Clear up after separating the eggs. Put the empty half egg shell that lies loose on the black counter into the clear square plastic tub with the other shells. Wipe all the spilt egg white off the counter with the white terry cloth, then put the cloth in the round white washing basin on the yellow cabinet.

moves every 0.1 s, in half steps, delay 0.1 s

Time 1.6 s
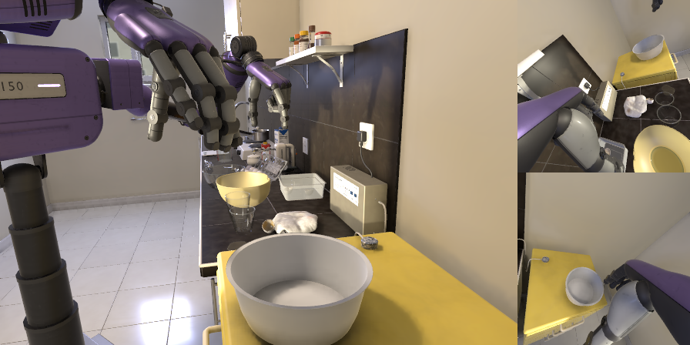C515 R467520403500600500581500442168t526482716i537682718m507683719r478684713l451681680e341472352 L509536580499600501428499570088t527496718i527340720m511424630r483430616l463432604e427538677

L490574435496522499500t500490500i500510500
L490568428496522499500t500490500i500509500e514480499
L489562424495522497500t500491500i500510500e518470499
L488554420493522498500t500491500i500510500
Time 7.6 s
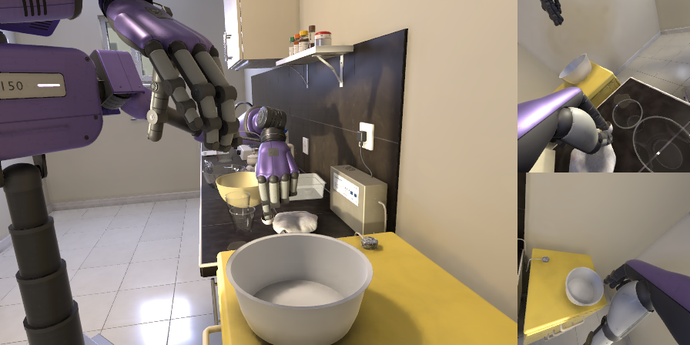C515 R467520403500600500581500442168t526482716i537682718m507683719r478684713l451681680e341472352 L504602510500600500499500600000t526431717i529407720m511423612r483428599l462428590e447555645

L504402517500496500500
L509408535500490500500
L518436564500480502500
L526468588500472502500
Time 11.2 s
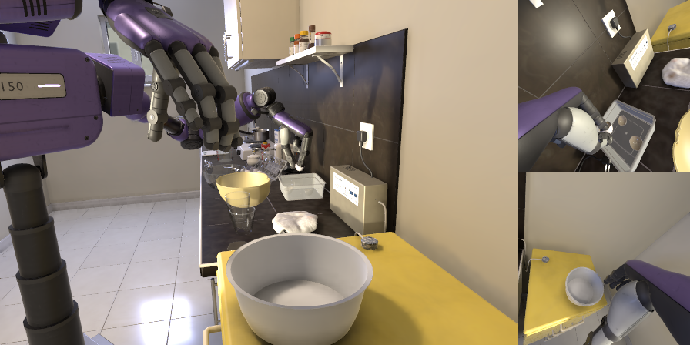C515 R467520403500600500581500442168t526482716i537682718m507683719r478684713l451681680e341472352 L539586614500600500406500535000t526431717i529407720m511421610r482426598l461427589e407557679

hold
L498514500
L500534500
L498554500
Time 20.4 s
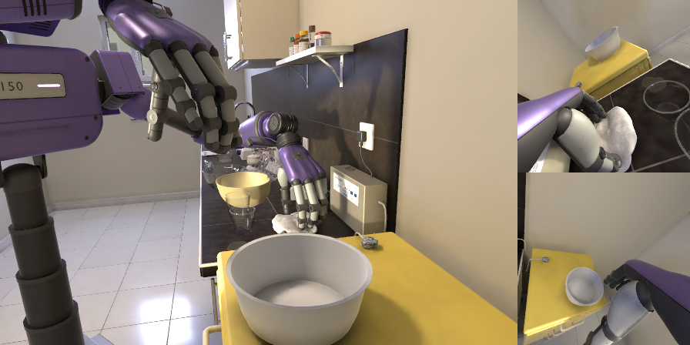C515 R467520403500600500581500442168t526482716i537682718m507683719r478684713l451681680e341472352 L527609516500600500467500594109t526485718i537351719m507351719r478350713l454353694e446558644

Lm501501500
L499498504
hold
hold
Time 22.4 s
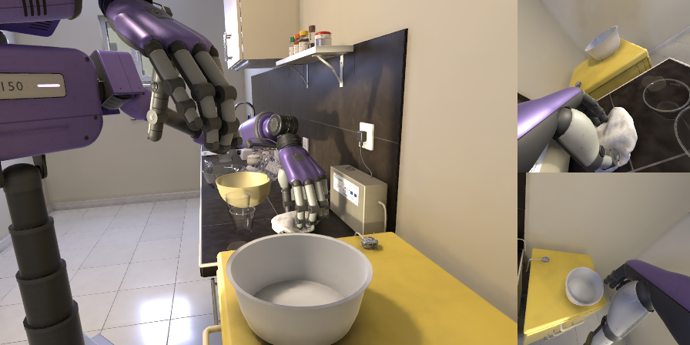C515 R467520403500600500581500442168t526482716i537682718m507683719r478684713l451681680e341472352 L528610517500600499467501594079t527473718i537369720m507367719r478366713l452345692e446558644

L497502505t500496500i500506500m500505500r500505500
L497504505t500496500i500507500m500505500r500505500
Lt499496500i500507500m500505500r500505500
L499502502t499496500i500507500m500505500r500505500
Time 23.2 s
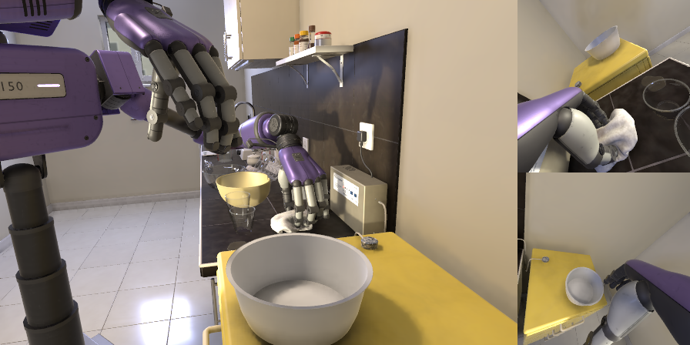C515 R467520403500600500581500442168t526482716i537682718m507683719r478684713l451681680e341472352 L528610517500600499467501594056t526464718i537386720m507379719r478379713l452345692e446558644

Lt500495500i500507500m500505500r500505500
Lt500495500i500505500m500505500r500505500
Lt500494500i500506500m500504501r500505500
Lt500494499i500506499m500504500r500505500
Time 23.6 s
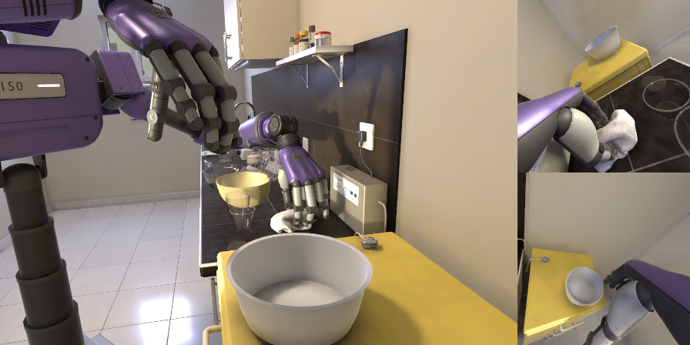C515 R467520403500600500581500442168t526482716i537682718m507683719r478684713l451681680e341472352 L528610517500600499467501594044t526460718i537393720m507385719r479385713l452345692e446558644

Lt500494499i500506499m500505500r500505500
Lt500494500i500506500m500505500r500505500
Lm500504500r500505500
Lt500495500i500506500m500505500r500505500
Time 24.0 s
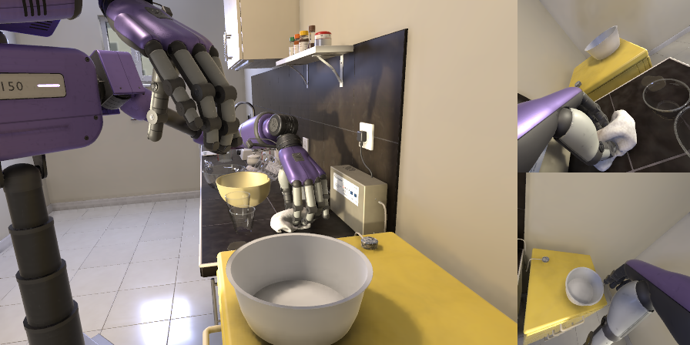C515 R467520403500600500581500442168t526482716i537682718m507683719r478684713l451681680e341472352 L528610517500600499467501594034t526455718i537399720m507390719r479392713l452345692e446558644

Lt500493499i500507499m500505500r499505500
Lt500493499i500508499m500505500r499505500
Lt500498499i500508499m500505500r500505500
Li500508499m500505500r500505500
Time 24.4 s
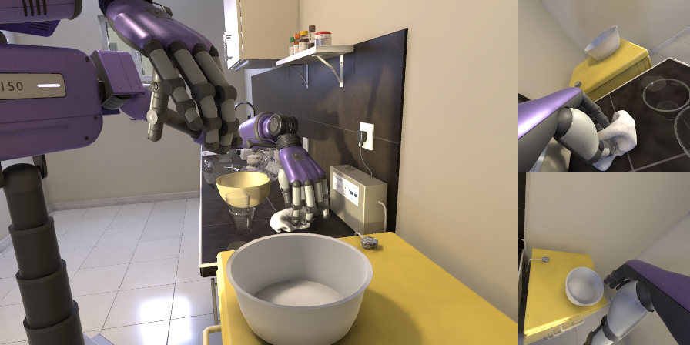C515 R467520403500600500581500442168t526482716i537682718m507683719r478684713l451681680e341472352 L528610517500600499467501594027t526453718i537405720m507395719r478398713l451345692e446558644

Li499502499m500505500r500506500
Lm500506500r500506500
Lt500497499m500501499r500506500
L497500505t501489498i500507498m500502499r500506499
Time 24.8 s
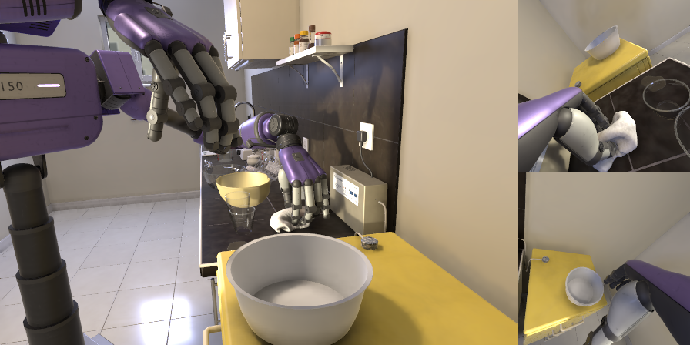C515 R467520403500600500581500442168t526482716i537682718m507683719r478684713l451681680e341472352 L528610517500600499467501594027t526455718i537406720m507399720r478404713l451345692e446558644

Lt502479495i499513496m501504497l501498499
L499502502t503469492i499517494m501507497l501499500
Li499516494r500501500
Lm500507498
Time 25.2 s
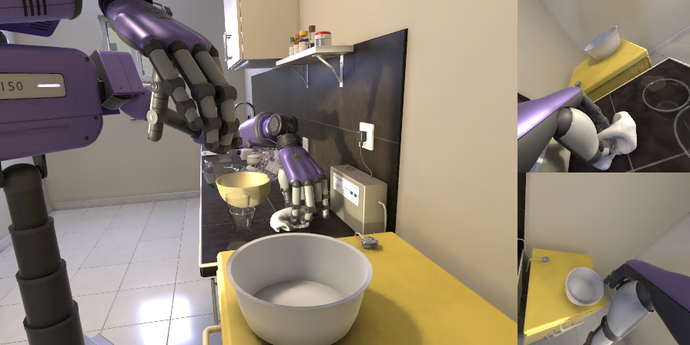C515 R467520403500600500581500442168t526482716i537682718m507683719r478684713l451681680e341472352 L528610517500600500467500594017t526448717i537410719m507400718r478409713l451346692e446558644

Lt502474493r500501500
Li498516495m500507498r500502500
Li498516494m500508497
Lt503473492i498517494r500502500
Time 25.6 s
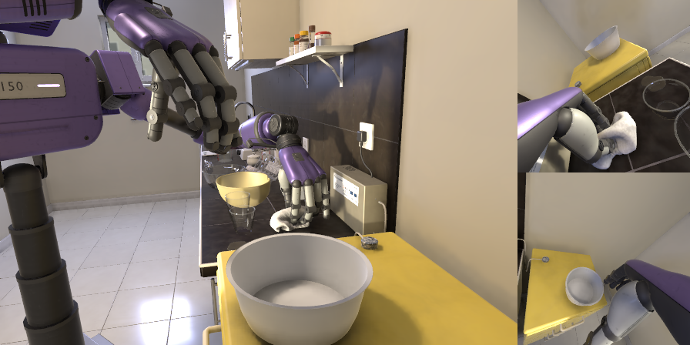C515 R467520403500600500581500442168t526482716i537682718m507683719r478684713l451681680e341472352 L528610517500600500467500594016t526448717i537411720m507401719r478410713l451345691e446558644

Lm501509497
Lm501508497
L499488504
L499466502t502472492m500508497
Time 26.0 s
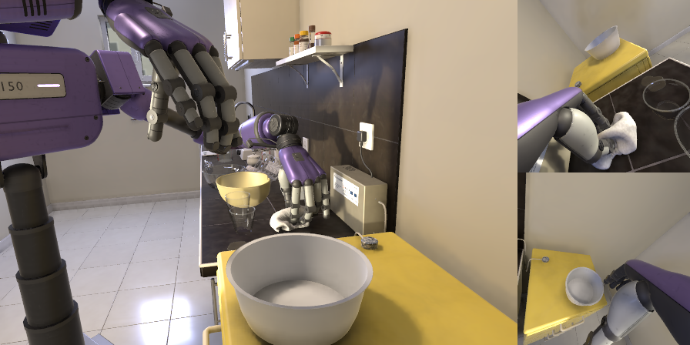C515 R467520403500600500581500442168t526482716i537682718m507683719r478684713l451681680e341472352 L528610517500600500467500594015t526448717i538412720m507402719r478411713l451345691e446558644

L498436500502498500500
L496410499
L485404481t503472492m501509497
L472416455
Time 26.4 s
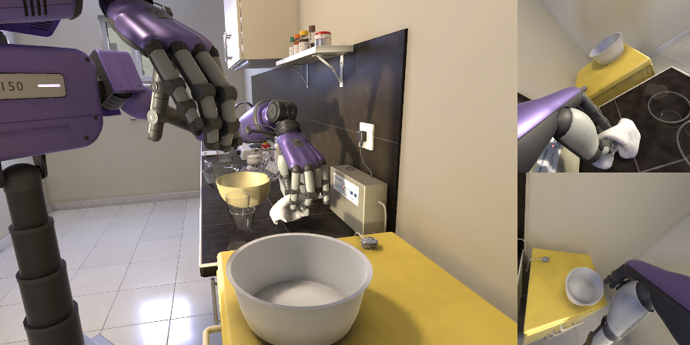C515 R467520403500600500581500442168t526482716i537682718m507683719r478684713l451681680e341472352 L527595516501600500466500594015t526447717i538412720m507402719r478411713l451345691e449554644

L460446430
L452474415m500509496
L444492409
L440496410t503471491
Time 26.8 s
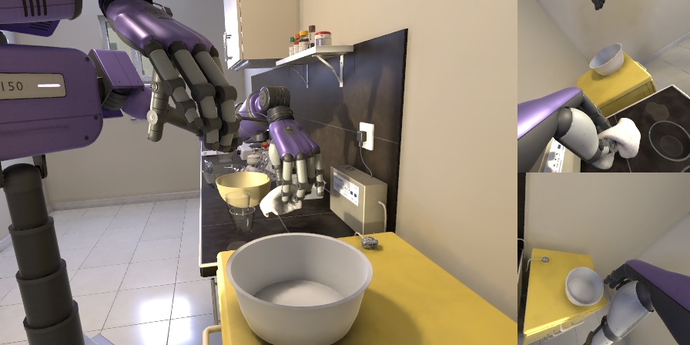C515 R467521403500600500581500442168t526482716i537682718m507683719r478684713l451681680e341472352 L518585500500600501466499594014t526447717i538412720m507402720r478411713l451345691e455554634

L431496421
L417498434
L405498452
L396498471
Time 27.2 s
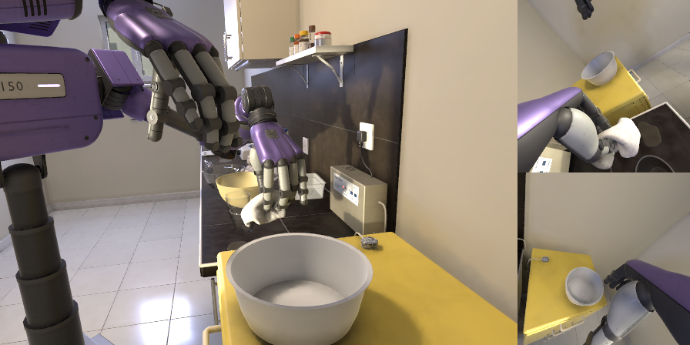C515 R467520403500600500581500442168t526482716i537682718m507683719r478684713l451681680e341472352 L503585484501600501465499594014t526447717i538411720m507402720r478411713l451345691e457559621

L402508486
L412526493
L439552497
L475568500
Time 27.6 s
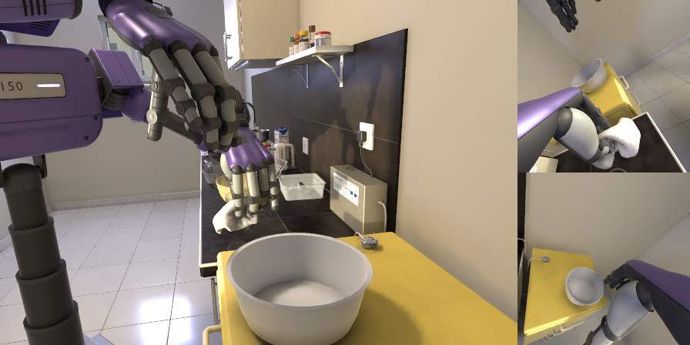C515 R467520403500600500582500442168t526482716i537682718m507683719r478684713l451681680e341472352 L482589480502600500466501594014t526447717i538411720m507402720r478411713l451345691e454564621

L495566503
L499550502
L499534502
L499526502
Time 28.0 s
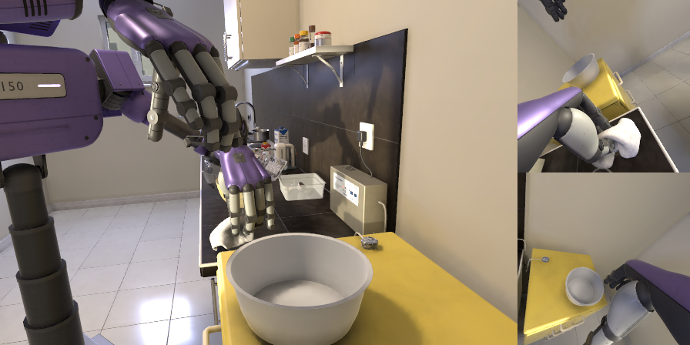C515 R467520403500600500581500442168t526482716i537682718m507683719r478684713l451681680e341472352 L481602480500600500466500594014t526447717i538411720m507402720r478411713l451345691e449569624

L499524502
L499522502
L499520502
L499520502
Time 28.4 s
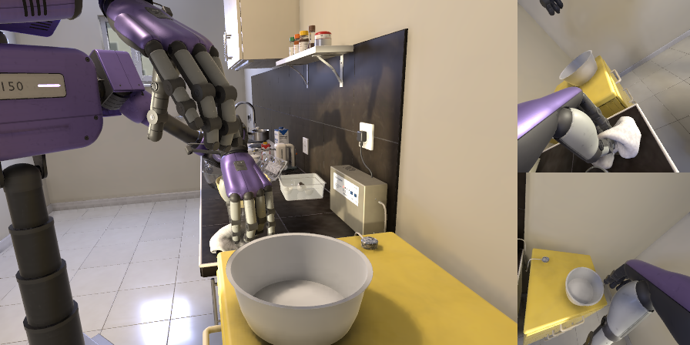C515 R467520403500600500581500442168t526482716i537682718m507683719r478684713l451681680e341472352 L481607480500600500466500594014t526447717i538411720m507402720r478411713l451345691e447570625

L498514500
L498506500
hold
hold
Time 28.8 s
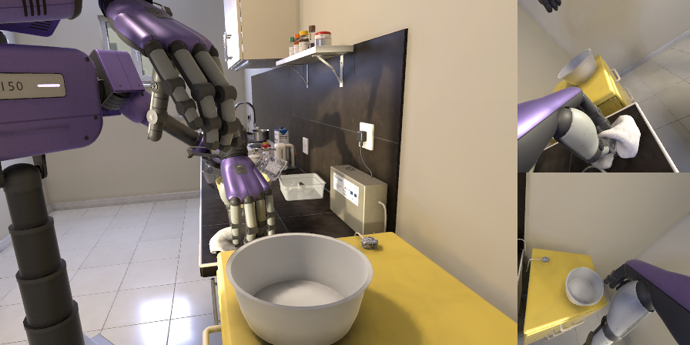C515 R467520403500600500581500442168t526482716i537682718m507683719r478684713l451681680e341472352 L481610480500600500466500594014t526447717i538412720m507403719r478411713l451345691e447571626

hold
hold
L499504502
hold
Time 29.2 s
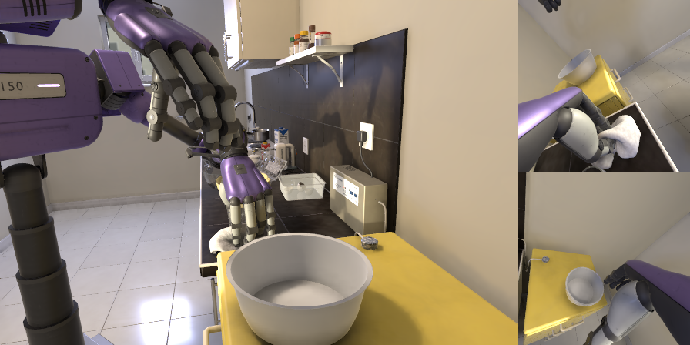C515 R467520403500600500581500442168t526482716i537682718m507683719r478684713l451681680e341472352 L481610480500600500466500594014t526447717i538412720m507403719r478411713l451345691e447571626

hold
Lt503471492
L496504501
hold
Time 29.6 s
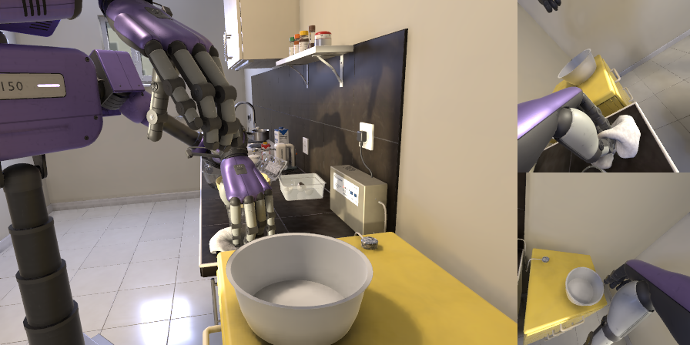C515 R467520403500600500581500442168t526482716i537682718m507683719r478684713l451681680e341472352 L481610480500600500466500594014t526447717i538411720m507403719r478411713l451345691e446571626

hold
L496502501
hold
L498504500
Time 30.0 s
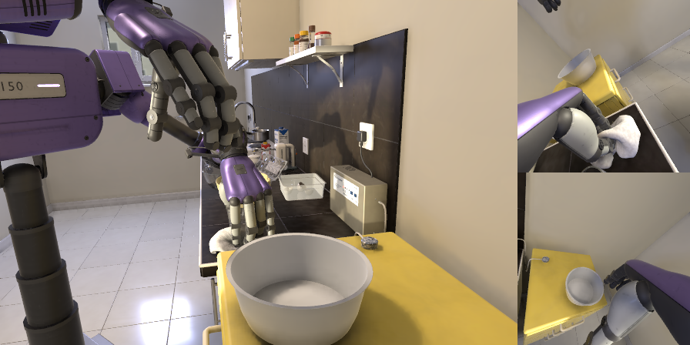C515 R467520403500600500581500442168t526482716i537682718m507683719r478684713l451681680e341472352 L481610480500600500466500594014t526447718i538411720m507403719r478411713l451345691e447571626

L500504500
hold
L500504502
L501504504
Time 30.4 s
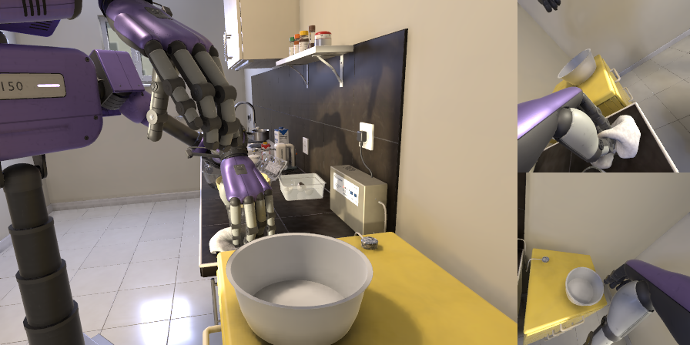C515 R467520403500600500581500442168t526482716i537682718m507683719r478684713l451681680e341472352 L481610480500600501466500594014t526447718i538411720m507403719r478411713l451345691e447571626

hold
hold
L497504503
L494502501
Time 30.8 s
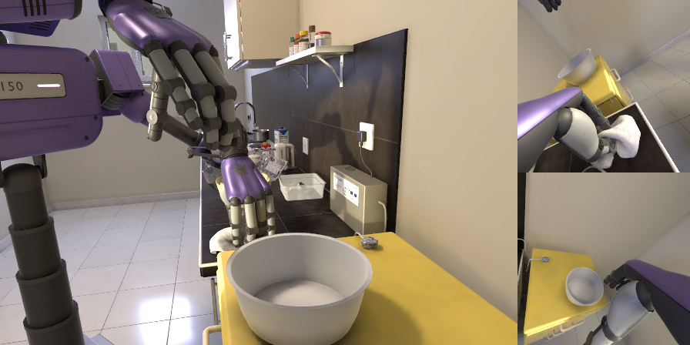C515 R467520403500600500581500442168t526482716i537682718m507683719r478684713l451681680e341472352 L481610480500600500466500594014t526447718i538411720m507403719r478411713l451345691e447571626

L494502500
L494504500
L493504498
L495504497
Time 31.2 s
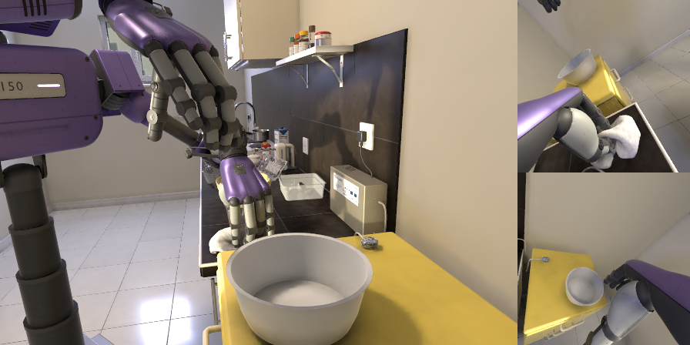C515 R467520403500600500581500442168t526482716i537682718m507683719r478684713l451681680e341472352 L481610479501600500466500594014t526447718i538411720m507403719r478411713l451345691e447572626

L499502496
L501502496
L506504499
L511504501
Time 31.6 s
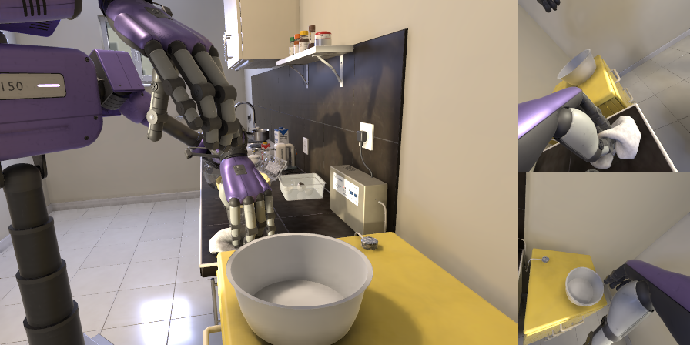C515 R467520403500600500581500442168t526482716i537682718m507683719r478684713l451681680e341472352 L481610478500600501466499594014t526447718i538411720m507403719r478411713l451345691e447572624

L512502505
L510502508
L502504510
L495504512
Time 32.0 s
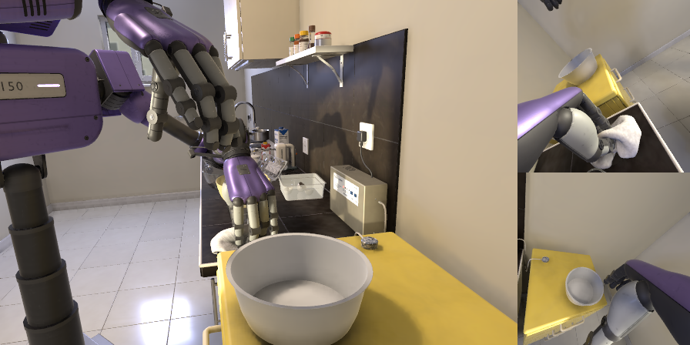C515 R467520403500600500581500442168t526482716i537682718m507683719r478684713l451681680e341472352 L483610479500600500466500594014t526447718i538411720m507403719r478411713l451345691e447571624

L484502508
L476502504
L472504497
L473504490
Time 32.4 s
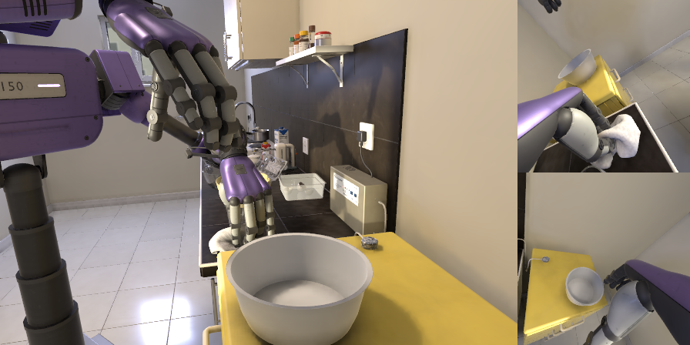C515 R467520403500600500582500442168t526482716i537682718m507683719r478684713l451681680e341472352 L480610480501600500466500594014t526447718i538411720m507403719r478411713l451345691e446571626

L480502486500500502500
L492502484
L509502485
L524502490
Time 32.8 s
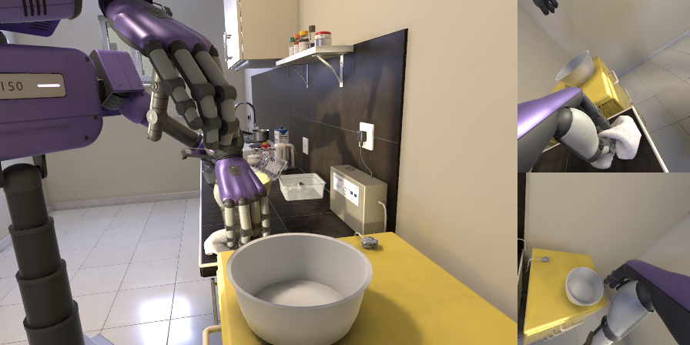C515 R467520403500600500581500442168t526482716i537682718m507683719r478684713l451681680e341472352 L477610476500600500466500594014t526447718i538411720m507403719r478411713l451345691e446573623

L535502499
L539502509
L531502517
L518502524
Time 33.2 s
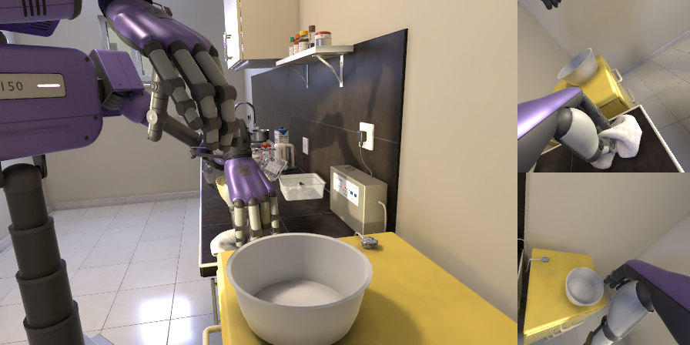C515 R467520403500600500581500442168t526482716i537682718m507683719r478684713l451681680e341472352 L485610476499600501466499594014t526447718i538411720m507403719r478411713l451345691e448572621

L498502523
L483504521
L468504512m501509496
L457504502i497517493
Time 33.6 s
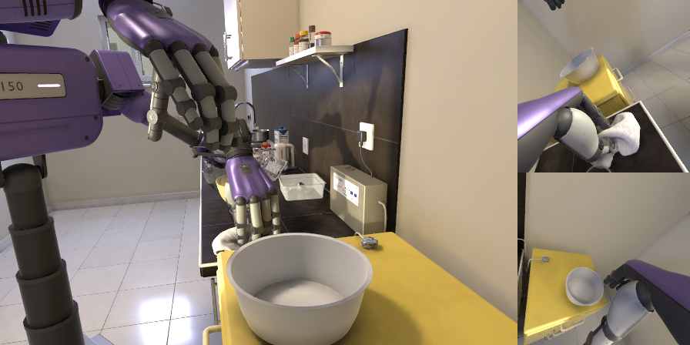C515 R467520403500600500582500442168t526482716i537682718m507683719r478684713l451681680e341472352 L484610480500600500466500594014t526447718i538411720m507403719r478411713l451345691e447571626

L457502492
L463502485
L479504481
L495502481
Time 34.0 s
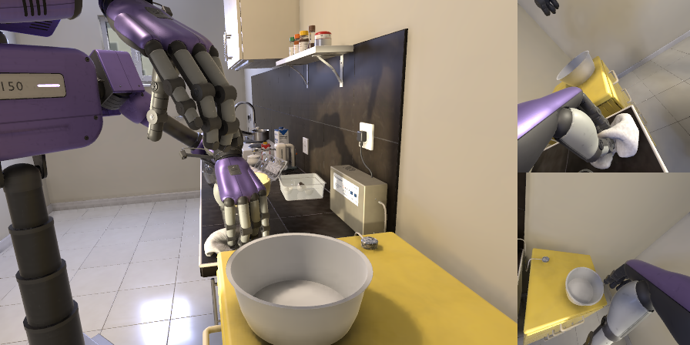C515 R467520403500600500581500442168t526482716i537682718m507683719r478684713l451681680e341472352 L476610478501600500466500594014t526447718i537411720m507403719r478411713l451345691e446573626

L515502486
L531502492
L540502502
L540502511
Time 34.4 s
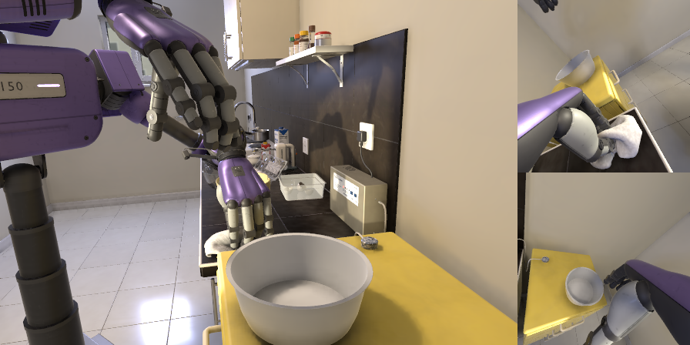C515 R467520403500600500581500442168t526482716i537682718m507683719r478684713l451681680e341472352 L481610475500600501466499594014t526447718i537411720m507403719r478411713l451345691e448573621

L525502518
L512502522
L493502520e493510498
L481500515
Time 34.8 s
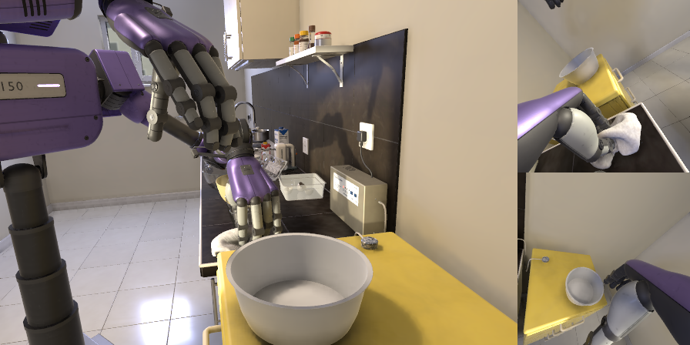C515 R467520403500600500582500442168t526482716i537682718m507683719r478684713l451681680e341472352 L485610478499600500466500594014t526446718i537411720m507403719r478411713l451345691e448571623

L484484508
L493460504
L498430500
L500408498
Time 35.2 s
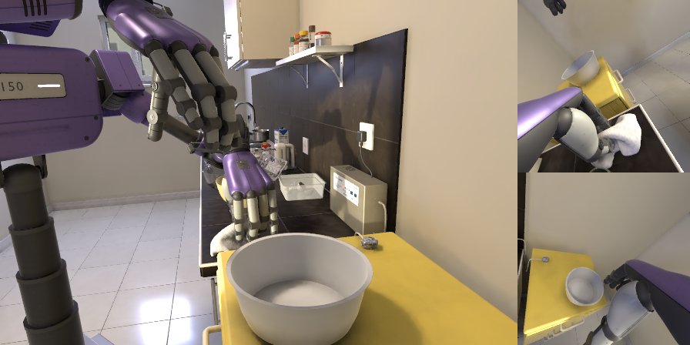C515 R467520403500600500581500442168t526482716i537682718m507683719r478684713l451681680e341472352 L483604479500600500466500594014t526446718i537411720m507403720r478411713l451345691e448571625

L502394493
L504394483
L511406460502498501500
L517420438502494501500
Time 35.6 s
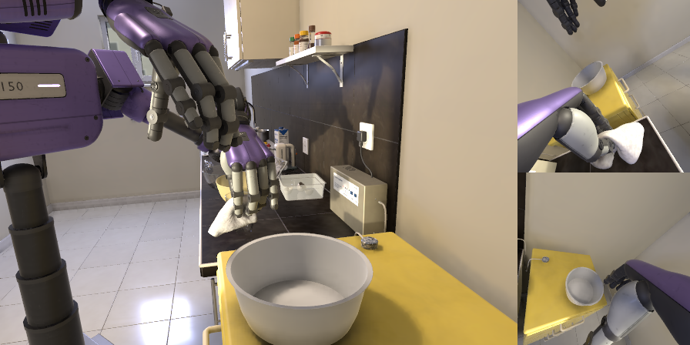C515 R467520403500600500581500442168t526482716i537682718m507683719r478684713l451681680e341472352 L484583477500600500466500594014t526446718i537411720m507403720r478412713l451345691e455564618

L523436418500494500500
L525448411500494498500
L526456413500494498500
L523460418497494497500
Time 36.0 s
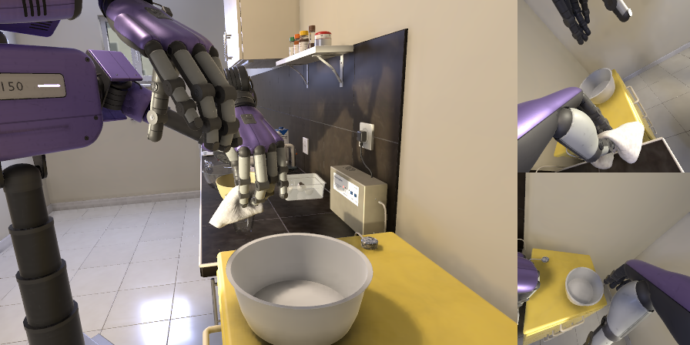C515 R467520403500600500581500442168t526482716i537682718m507683719r478684713l451681680e341472352 L490570459498600502461497592014t525447718i537411720m507403720r478412713l451345691e464559595

L515468436495494495500
L509478461
L504488483
L501494496495498497500
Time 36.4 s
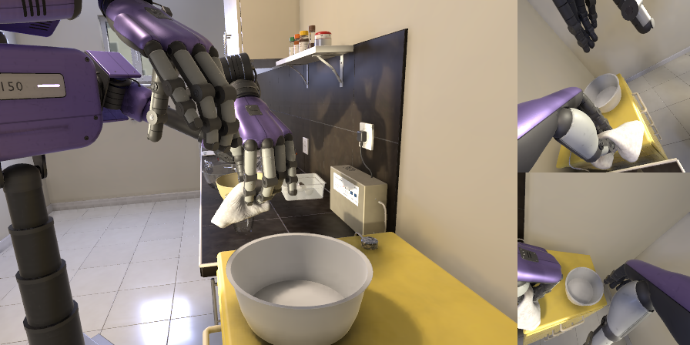C515 R467520403500600500581500442168t526482716i537682718m507683719r478684713l451681680e341472352 L493565446499600502459497591014t525447718i537411720m507403720r478412713l451345691e467554579

L499498502
hold
hold
hold
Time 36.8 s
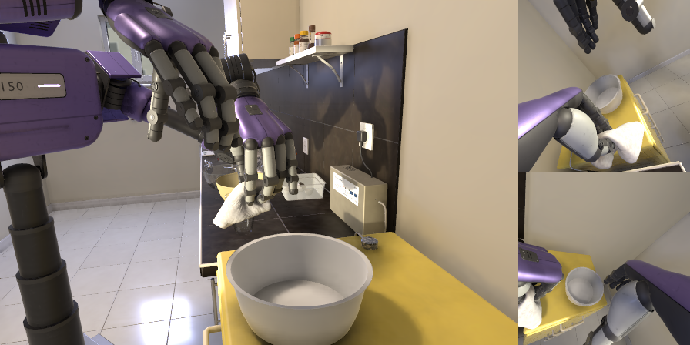C515 R467520403500600500581500442168t526482716i537682718m507683719r478684713l451681680e341472352 L493565446500600501458499591014t525447718i537411720m507403720r478412713l451345691e467555579

hold
hold
hold
hold
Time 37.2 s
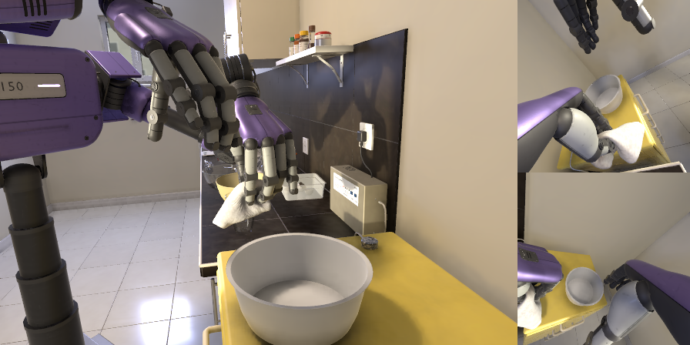C515 R467520403500600500581500442168t526482716i537682718m507683719r478684713l451681680e341472352 L494565446500600501458499591014t525446718i537411720m507403720r478412713l451345691e467555579

hold
hold
hold
hold
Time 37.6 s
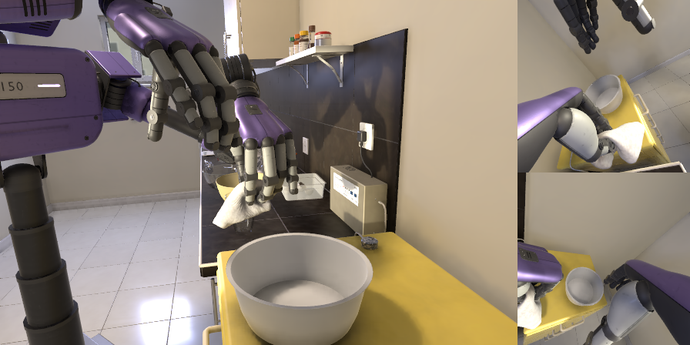C515 R467520403500600500581500442168t526482716i537682718m507683719r478684713l451681680e341472352 L493565446500600501458499591014t525446718i537411720m507403720r478412713l451345691e467555579

hold
hold
hold
hold
